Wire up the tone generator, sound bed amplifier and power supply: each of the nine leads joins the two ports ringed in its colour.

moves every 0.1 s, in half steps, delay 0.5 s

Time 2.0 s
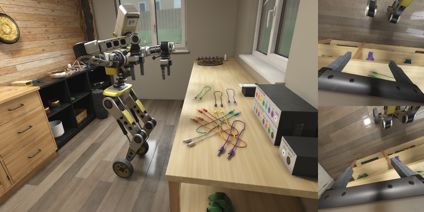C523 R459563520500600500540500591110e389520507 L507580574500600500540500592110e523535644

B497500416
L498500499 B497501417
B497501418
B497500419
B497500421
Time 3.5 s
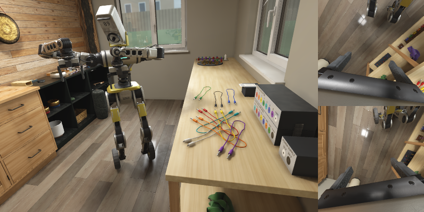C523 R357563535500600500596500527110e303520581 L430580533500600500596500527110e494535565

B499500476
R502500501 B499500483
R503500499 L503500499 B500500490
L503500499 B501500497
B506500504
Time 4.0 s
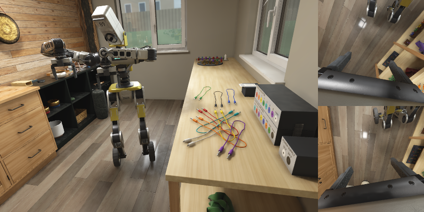C523 R343563546500600500599500512110e296520600 L414580533500600500599500512110e483535555

B515501510
B525501515
B534501521
R501500498 B542501526
B549501530
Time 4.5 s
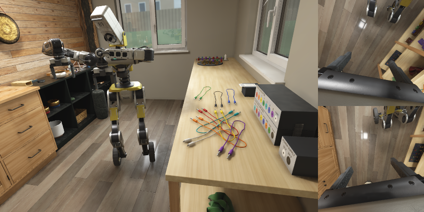C523 R341563548500600500600500509110e296519603 L412580533500600500600500509110e481535552

R502500496 B556501534
B561502538
B565503540
B567503542
L502500501 B568503543
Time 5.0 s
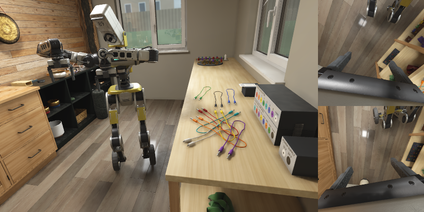C523 R351563522500600500599500517110e301519574 L423580513500600500598500518110e490535538

B568502543
B567502542
B565502540
B561503538
B555502535
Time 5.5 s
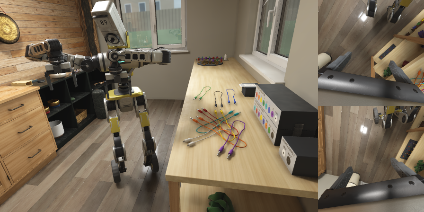C523 R372563482500600500595500530110e314519532 L444580483500600500595500531110e505535520

B549502531
B542501526
R499500502 B534501521
B525500516
L497498501 B516500510
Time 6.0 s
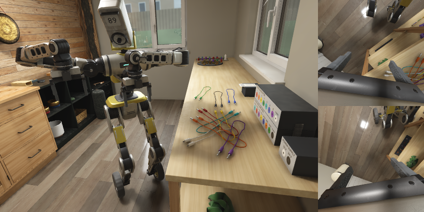C523 R404563439500600500589500546110e342519473 L476580452500600500589500546110e532535496

hold
hold
hold
hold
hold
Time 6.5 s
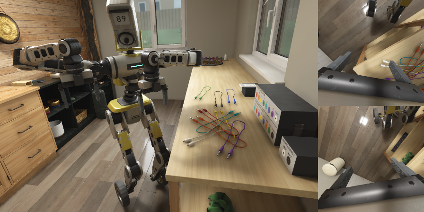C523 R421563421500600500585500552110e356519451 L491580440500600500585500553110e544535488

hold
hold
L515502507498494499460
L535504516496486498460
L564506527494474495460
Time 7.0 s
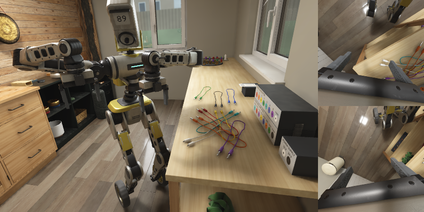C523 R421563421500600500585500552110e356519451 L491580440500600500585500553110e544535488

L588506538492464494460
L607508549491458491470
L618510554492452490500
L622512556492450488500e570500587
L622514556492452488500e558496589
L621516558495452487500
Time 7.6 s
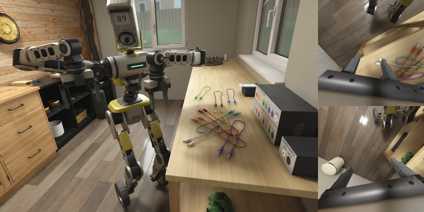C523 R421563421500600500585500552110e356519451 L501581444503600496577500564043e555536496

L621520558498450486500
L623522559498450486500
L621524558498452486500
L620526560499452484500e519510577
L618528559500452485500e514510570
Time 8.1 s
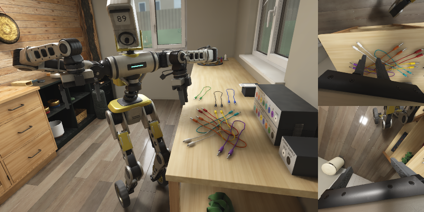C523 R421563421500600500585500552110e356519451 L533584459516598492541501591028e574537520

L618532559502454486500e508508563
L617536561505454485500
L616536560505452485500
L610536557504454486500
L596538551505460489500
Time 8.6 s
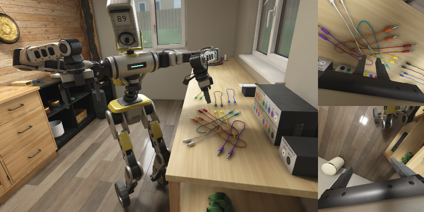C523 R421563421500600500585500552110e356519451 L567590475531595501496500600028e580540542

L578538540504468491500
L550530525503480493500
L525520514502490496500
L509510504
hold
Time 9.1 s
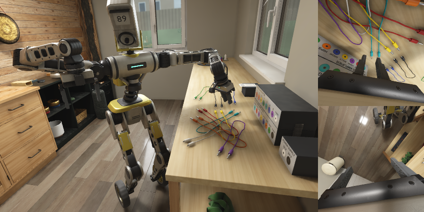C523 R421563421500600500585500552110e356519451 L598600491538590520454500589028e581544552

hold
hold
hold
L503516503
L507534508500498500500e500504500
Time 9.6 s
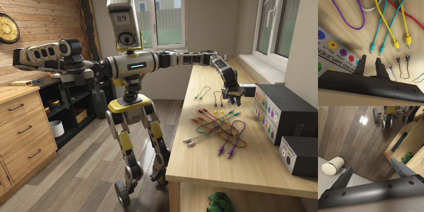C523 R421563421500600500585500552110e356519451 L608606496538588527442500581028e581546552

L512550512502496501500e500508496
L513556510
L507552508500498500500
L505540504
L502528501
L500520500
